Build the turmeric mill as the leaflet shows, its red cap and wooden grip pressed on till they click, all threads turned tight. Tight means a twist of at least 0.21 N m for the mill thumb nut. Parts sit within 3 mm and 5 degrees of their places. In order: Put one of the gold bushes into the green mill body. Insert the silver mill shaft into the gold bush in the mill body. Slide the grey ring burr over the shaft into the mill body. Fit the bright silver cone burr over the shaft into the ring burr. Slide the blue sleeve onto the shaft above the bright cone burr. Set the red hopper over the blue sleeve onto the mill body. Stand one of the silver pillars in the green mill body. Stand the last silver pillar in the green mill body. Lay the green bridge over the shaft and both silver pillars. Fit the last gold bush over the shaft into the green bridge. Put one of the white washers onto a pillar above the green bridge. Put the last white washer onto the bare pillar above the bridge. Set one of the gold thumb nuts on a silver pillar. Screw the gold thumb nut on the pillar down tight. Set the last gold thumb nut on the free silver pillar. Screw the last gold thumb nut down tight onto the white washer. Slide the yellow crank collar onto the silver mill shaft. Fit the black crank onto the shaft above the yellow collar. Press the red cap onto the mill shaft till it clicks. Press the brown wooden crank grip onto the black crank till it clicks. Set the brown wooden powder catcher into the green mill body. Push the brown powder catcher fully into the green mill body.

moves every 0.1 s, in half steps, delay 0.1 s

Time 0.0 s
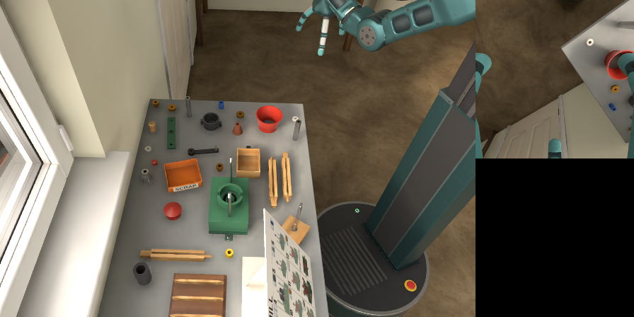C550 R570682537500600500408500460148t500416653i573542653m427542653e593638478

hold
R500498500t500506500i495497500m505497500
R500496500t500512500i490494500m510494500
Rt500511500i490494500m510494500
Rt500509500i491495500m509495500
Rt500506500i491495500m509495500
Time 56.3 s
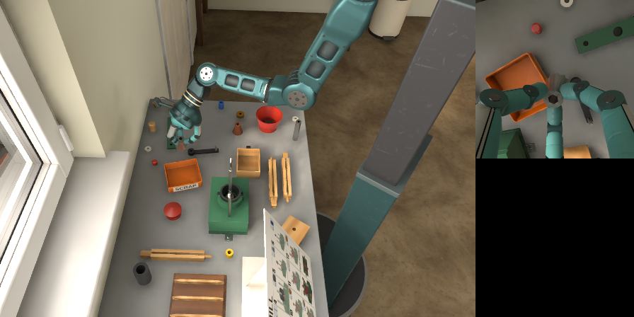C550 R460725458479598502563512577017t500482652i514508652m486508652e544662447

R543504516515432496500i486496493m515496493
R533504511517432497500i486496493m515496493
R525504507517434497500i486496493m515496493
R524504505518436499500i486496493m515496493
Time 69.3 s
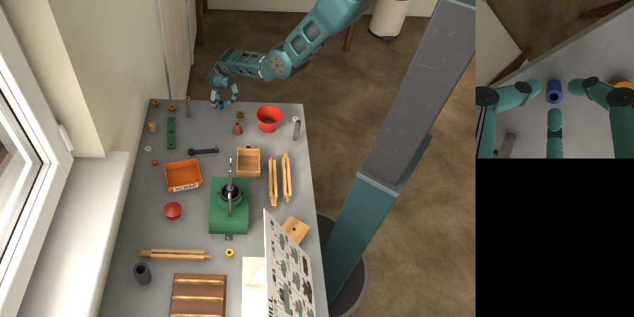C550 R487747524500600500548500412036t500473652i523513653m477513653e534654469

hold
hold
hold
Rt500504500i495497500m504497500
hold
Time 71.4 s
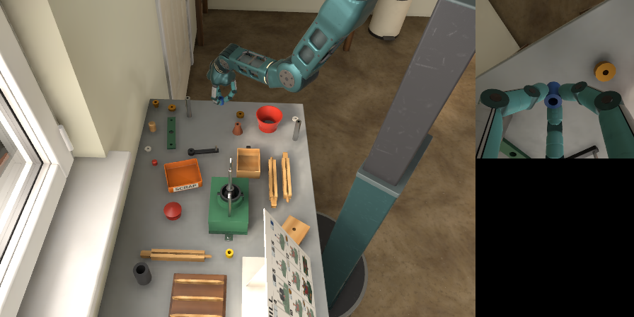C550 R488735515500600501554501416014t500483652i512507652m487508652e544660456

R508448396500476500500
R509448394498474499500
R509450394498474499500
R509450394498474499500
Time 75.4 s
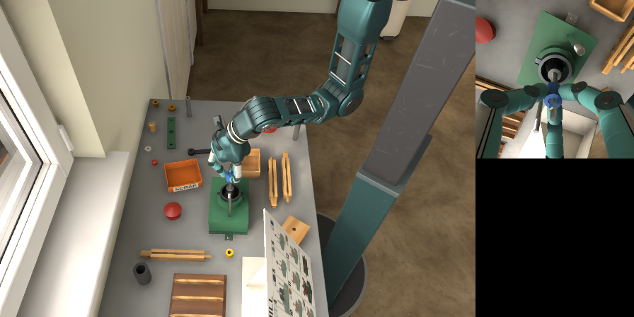C550 R498710409500600499599500490014t500483652i512507652m487508652e570664444

R499544502i488492493m513491492
R500528500i488492493m513491492
Ri488492493m513491492
R500502500i488492493m513491492
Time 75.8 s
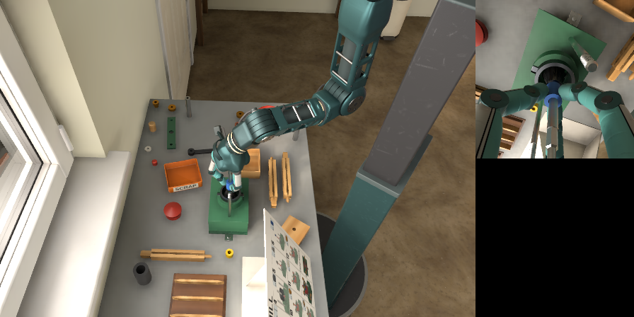C550 R498716409500600499599500490014t500483652i512507652m487508652e571664444

Ri488492493m513491492
Ri488492493m513490492
Rt500505498i494496497m507495496
R500502500t500501500i499500500m501500500
Rt500499500i501500500m499500500
R500502500t500498500i501501500m499501500
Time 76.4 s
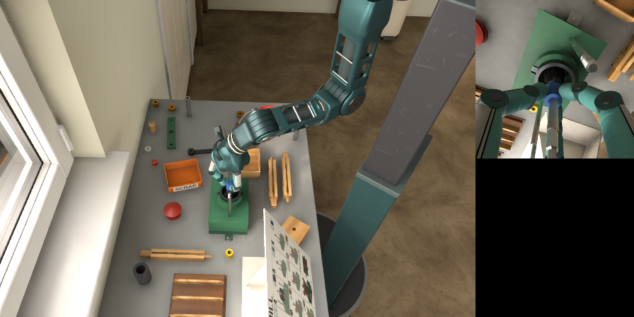C550 R498716409500600498599500490016t500483652i513507653m486508652e571664444

Rt500498499i501501499m499501499
Rt500497499i502501499m498501499
Rt500494500i507504500m494504500
Rt500496500
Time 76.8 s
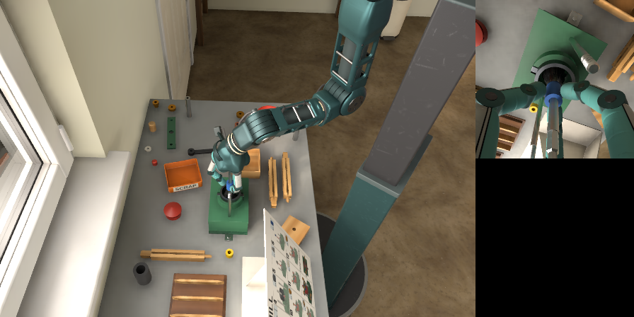C550 R498716409500600498599500490024t500478652i516509652m483510652e571664444

Rt500498501
R500488500t500496501i505503500m496503500
R500464500t500491501i509505500m492505500
R500438500t500486500i513507500m488507500
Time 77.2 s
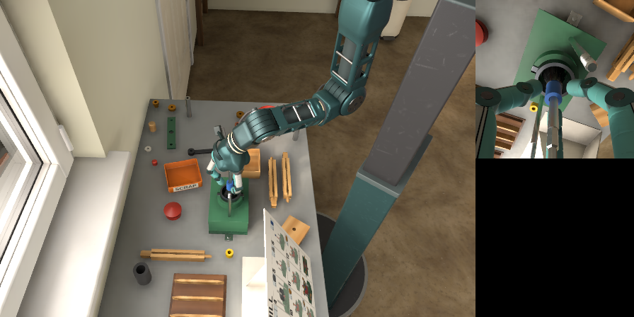C550 R498713409500600498599500490039t500472653i524514653m476514652e571664444

R500416500t500483500i515509500m485509500
R498408510500504500500t500483500i516509500m484509500
R495410526501512498500t500483500i516509500m484509500
R492434547501522498500t500483500i516509500m484509500
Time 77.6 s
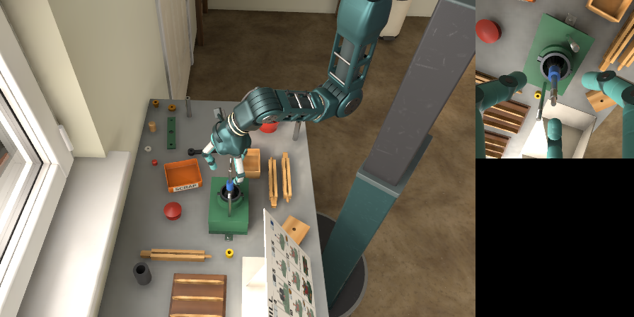C550 R498696412500600498599500486081t500450653i542524653m458524653e567664442

R490466564501530498500t500485500i513508500m486508500
R492494575501536498500
R493506578501538498500
R495514577501540498500
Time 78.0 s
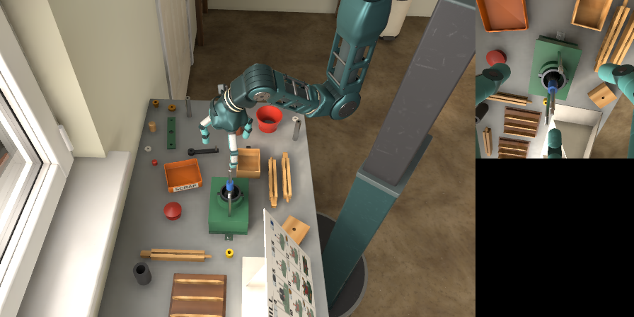C550 R496692426500600498593499463111t500436653i555532653m445532653e567664441

R501522575502540501500
R503526574502538501500
R506526573503538499500
R509526572503538499500
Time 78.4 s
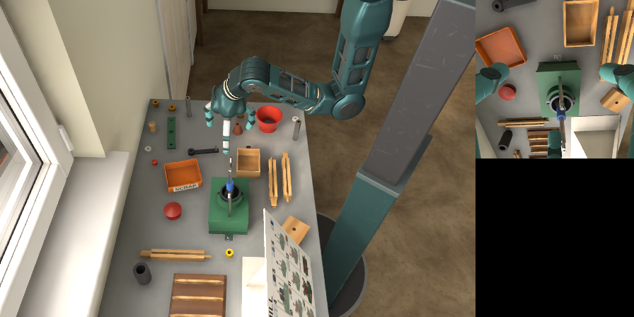C550 R496696439500600498581499442112t500436653i555532653m444532653e570664440

R511526571502538501500
R514526570502538501500
R516526569503538499500
R522526567503540499500
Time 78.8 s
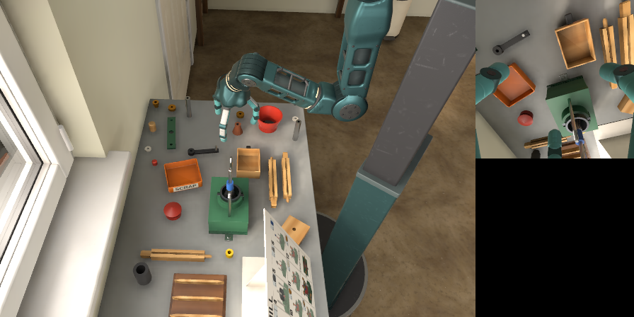C550 R499702456500600499560499420112t500436653i555532653m444532653e572664438

R523526566502538501500
R527526565502538501500
R530526564501538498500
R532526563503538499500
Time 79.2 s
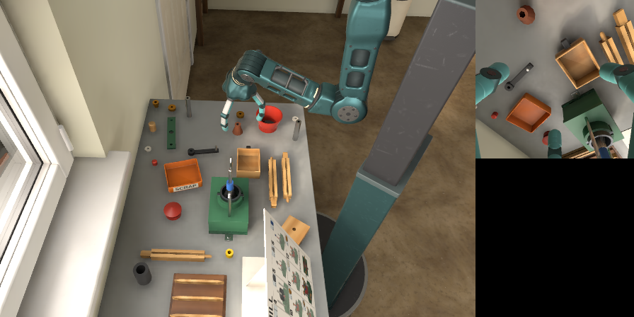C550 R505708469500600499535499406112t500436653i555532653m444532653e573663436

R535526562503538499500
R540526560503538499500
R543526560502538501500
R546526559502538501500
